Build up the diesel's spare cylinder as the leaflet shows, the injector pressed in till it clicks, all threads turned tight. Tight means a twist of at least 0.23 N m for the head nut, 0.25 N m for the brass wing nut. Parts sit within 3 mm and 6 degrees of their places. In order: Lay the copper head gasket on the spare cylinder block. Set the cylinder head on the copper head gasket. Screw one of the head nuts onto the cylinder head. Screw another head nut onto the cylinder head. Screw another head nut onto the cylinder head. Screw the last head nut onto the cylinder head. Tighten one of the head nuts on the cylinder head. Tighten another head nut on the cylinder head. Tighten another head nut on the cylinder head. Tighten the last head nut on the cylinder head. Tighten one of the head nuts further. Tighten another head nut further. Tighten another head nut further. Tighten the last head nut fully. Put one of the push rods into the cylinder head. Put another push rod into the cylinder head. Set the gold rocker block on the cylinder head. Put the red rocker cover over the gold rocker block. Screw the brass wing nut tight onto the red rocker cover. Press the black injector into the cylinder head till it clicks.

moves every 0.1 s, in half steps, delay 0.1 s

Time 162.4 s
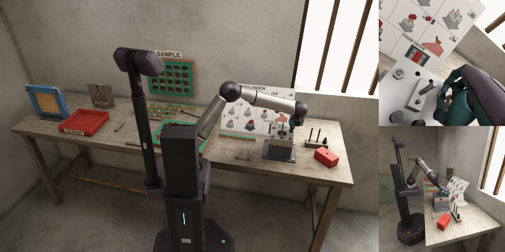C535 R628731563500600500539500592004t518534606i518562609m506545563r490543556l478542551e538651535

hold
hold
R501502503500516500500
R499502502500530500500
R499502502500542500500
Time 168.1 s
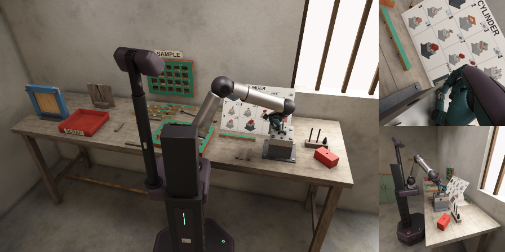C535 R608730570517598505476500597004t520533606i518560609m507544569r490540561l479539555e529644533

R496500500500544500500t501524484i506474479m500500497r500500497l500500498
R496502500500548500500t502527481i507472476m500500497l500501498
R496502500500548500500t502530478i508470473m500500497r500501498l500501498
R496502500500548500500t502529478m500500497
R497502501502548501500i508470472m500501498l500501499
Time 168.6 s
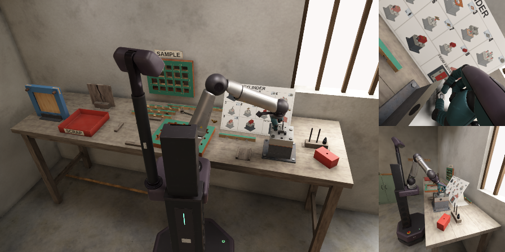C535 R608730570518598499507500600004t520534606i518561609m507544564r491541557l479540552e523641533

R497502501502546501500i508469472r499501499
R496500502500534500500
hold
R498500503r500502499l500501500
hold
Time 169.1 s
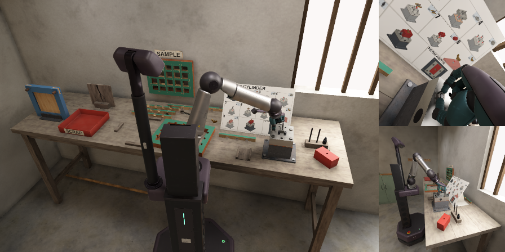C535 R608730569517598495532500595004t520534606i518561609m507545563r490542556l478541551e517638534

hold
R498500503500514500500
R498500503502528501500
R498500503502538501500
R498500503500540500500
R498500503500542500500t501527479i508469471
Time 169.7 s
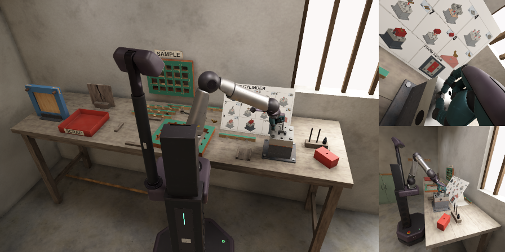C535 R608730569516598493543499590004t520534606i518561609m507545563r490543556l478542551e514637534

R498500503500540500500
R498500503500530500500
hold
hold
hold
